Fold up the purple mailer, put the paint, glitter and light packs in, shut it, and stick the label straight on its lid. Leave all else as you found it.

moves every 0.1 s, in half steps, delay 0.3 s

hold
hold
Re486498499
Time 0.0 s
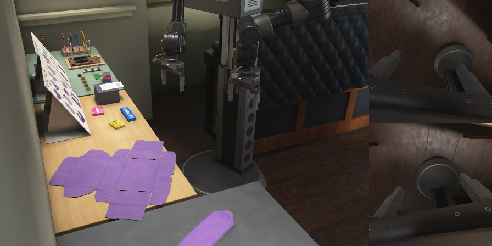C529 R486680667500600500430500572110e489649741 L555665587500600500430500572110e610570586

Re476498499
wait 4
B500500502
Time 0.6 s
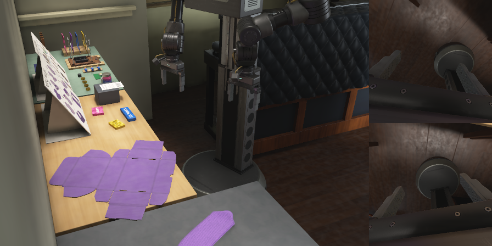C529 R486680667500600500430500572110e486648741 L555665587500600500430500572110e610570586

B501500507
B503500516
B505500526
L502500500 B507500535
B508500544
R502500498 B510500552
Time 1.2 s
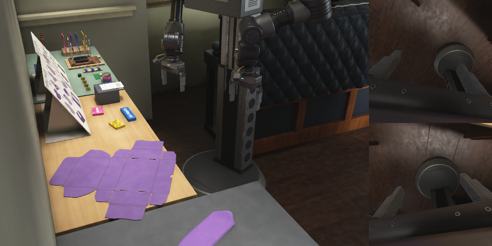C529 R487680666500600500429500570110e486648739 L558664587500600500429500570110e613570586

L502500500 B511501559
L502500500 B513501566
B514501572
L502500500 B515501576
B515501579
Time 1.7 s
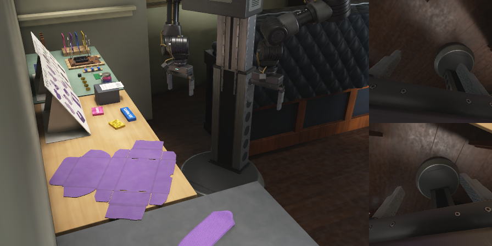C529 R496680652500600500419500558110e483648725 L579664586500600500419500558110e633570595

B516501583
B516501585
B516501586
L502500500 B516501585
B516501585
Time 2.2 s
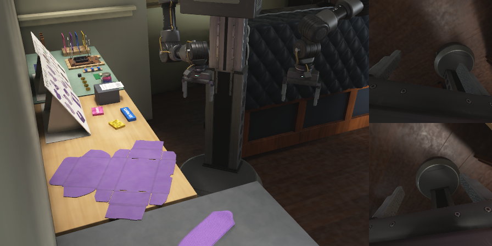C529 R517680633500600500406500533110e484648700 L615665593500600500406500533110e665570616

B516501583
B515501579
B515501576
B513501570
L498498500 B512501564
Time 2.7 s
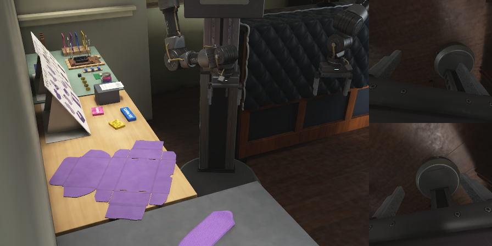C529 R544680620500600500400500503110e493648674 L651665611500600500400500503110e691570649

B511501556
L496498499 B510501549
B508501540
B506501533
L498500500 B504501523
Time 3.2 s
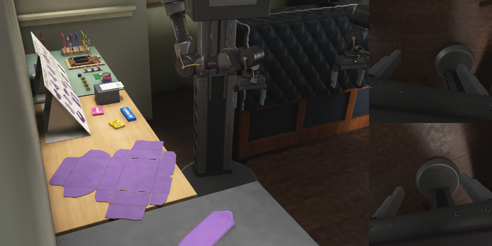C529 R569680616500600500402500479110e506648655 L674664633500600500402500479110e704570680

B502501514
R496498499 L498500498 B502500504
B507500497
B516500491
B527500486
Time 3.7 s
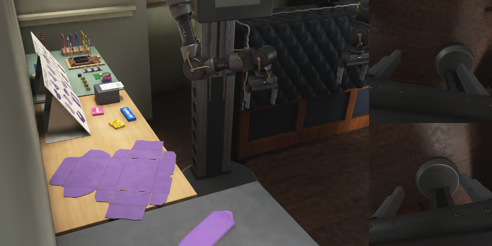C529 R579680616500600500405500468110e513648649 L682665644500600500405500468110e707570693

B537500480
B546499475
L499502494 B554499471
B560499470
B566498468
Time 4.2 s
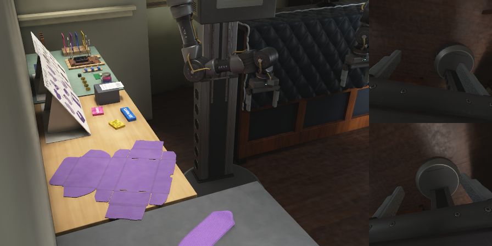C529 R579679604500600500404500472110e514648636 L683664628500600500404500472110e710570671

B570498465
R498502498 L499500496 B572498465
B571498466
B570497464
B567498466
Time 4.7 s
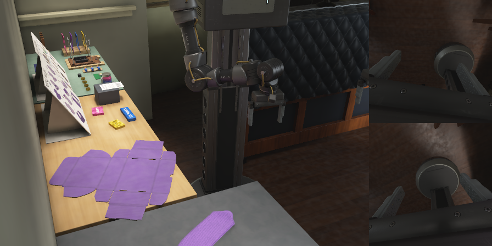C529 R576679573500600500402500482110e515648614 L682664586500600500402500482110e713570630

B562498470
B556498474
B549499476
L501498504 B540499482
B531499486
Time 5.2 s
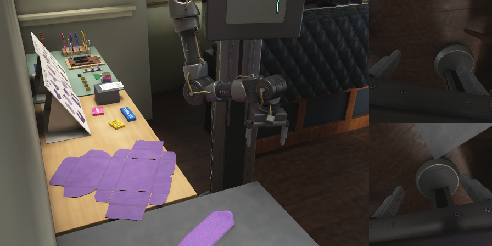C529 R568680532500600500400500495110e513648579 L675665532500600500400500495110e711570568

R501498506 B520499490
B510500497
B502500497
B498500491
L501498504 B497500480
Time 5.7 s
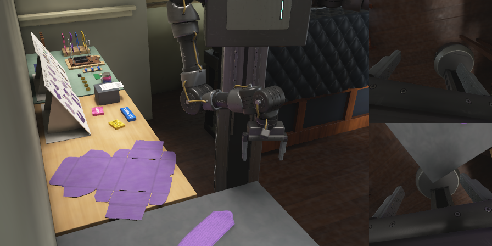C529 R563680516500600500400500501110e511648568 L670665509500600501400500500110e709570548

L498500500 B497500471
B495500462
R497500497 L495500497 B494500454
B493500446
L498498502 B493500438
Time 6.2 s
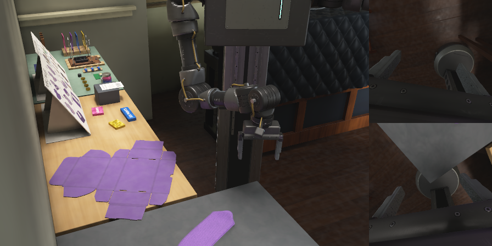C529 R559680517500600500400500506110e509648571 L665664505500600500400500505110e706570541

R498500502 B492500432
B491500426
B491500422
B490500418
L500498502 B490500416
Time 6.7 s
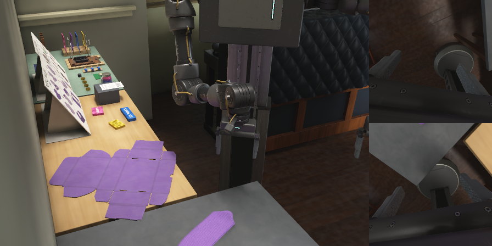C529 R540680523500600500403500525110e502648586 L641665490500600500403500525110e689570517

B489500413
R500498502 B490501412
B490501414
B490501414
B490500418
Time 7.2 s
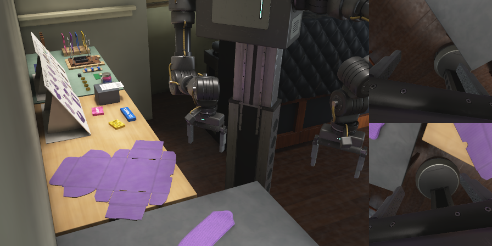C529 R513680540500600500416500555110e498648615 L599665477500600500416500555110e649570485

B490500420
B491500424
B491500429
B492500437
R500500498 B493500443
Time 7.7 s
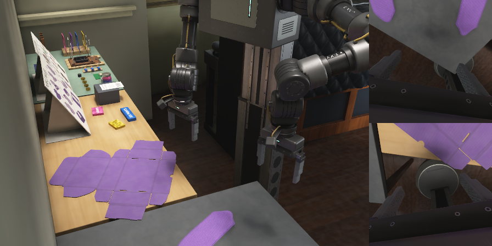C529 R495680563500600500436500577110e502648638 L558665477500600500436500577110e609570471

L502500500 B495500452
B495500460
L502500498 B496500469
R502500498 B497500478
B498500487
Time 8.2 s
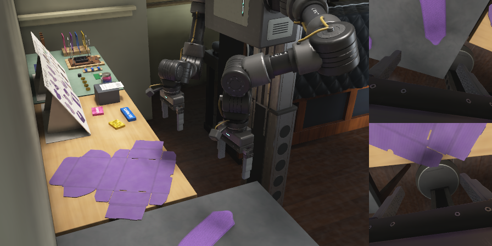C529 R487680580500600500452500588110e507648651 L532664484500600500452500588110e585570468

L502500498
hold
L502500500
hold
R500500500
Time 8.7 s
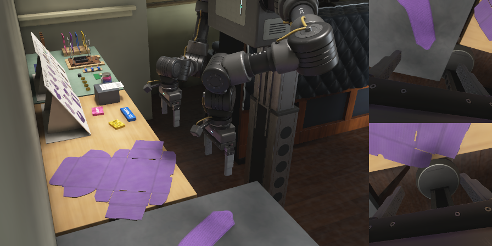C529 R485680587500600500459500591110e510648656 L523664487500600500459500591110e575570468

hold
hold
hold
R495498497499500504500
R484494488498500510500
R473486476494500519500e479494495
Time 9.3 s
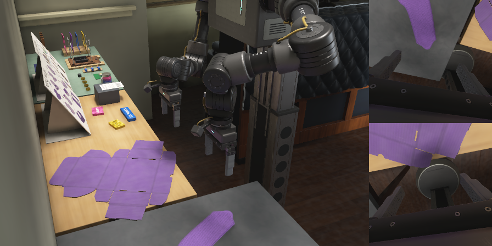C529 R485680586500600500458500591110e510648656 L524665487500600500458500591110e575570468

R461480463490500526500e471490494
R454472449487500532500e459486491
R448466437482498537500e447480490
R451458426475496540500e439478491
R456452419471492541500e432472491
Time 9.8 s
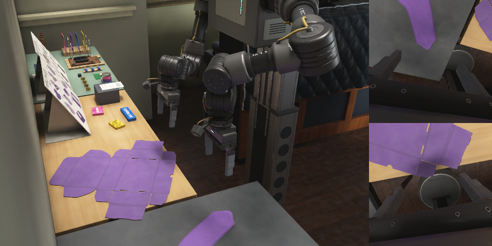C529 R479677581486599496459498591110e506647655 L524664487500600500458500591110e575570468

R466450413465488539500e426466490
R480454414464484533500
R497464421464478523500
R508476434468474515500e421448495
R517494452474472507500e418440492
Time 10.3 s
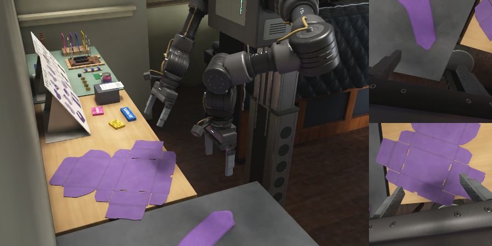C529 R469666562456585473453504588110e491641652 L524664487500600500458500591110e575570468

R517514477484474497500e420434493
R516532503496476489500e427434496
R507544532508482483500e431432499
R493552560516488481500e436430500
R476554583525496481500e442430502
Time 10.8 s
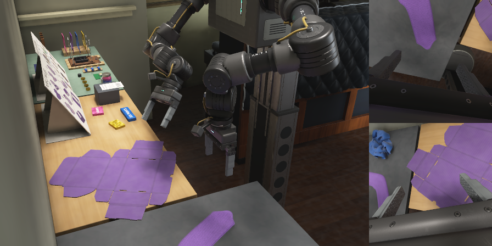C529 R472665550459574446435518574110e467624650 L524665487500600500458500591110e575570468

R460550600532504483500e448432503
R449542610536512485500e455432500
R445530611535518489500e461438500
R444518604532520493500e467444499
R448508595529520496500e475454501
